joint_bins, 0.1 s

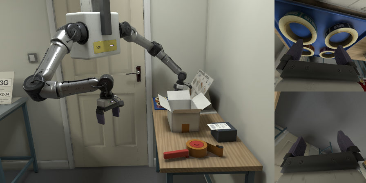R joints 14 52 -30 116 51 -96 39, 393 -333 248, 0 0 -100, 0 -100 0, 94. L joints 11 66 -51 60 91 -60 17, 273 631 77, -21 -15 -97, 57 -82 0, 94. Torso joints 561. Base. Camera 1131 -1082 680, -57 77 -28, 81 59 -4

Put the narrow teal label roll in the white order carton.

128 128 128 128 128 128 128 255 128 128 128 128 128 128 128 255 128 128 128 128
